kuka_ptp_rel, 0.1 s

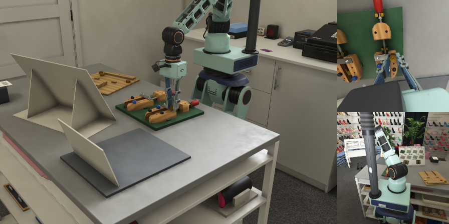R joints -49 48 -39 92 37 52 168, 533 207 74, 1 2 -100, -13 99 1, 22. Torso joints 429. Base. Camera 1462 1218 638, -61 -68 -40, -75 66 1

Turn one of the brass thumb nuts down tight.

PTP_REL {A1 0.12, A2 -0.09, A3 0.08, A4 0.12, A5 0.19, A6 -0.09, A7 -0.01}
GRIP(12.5)
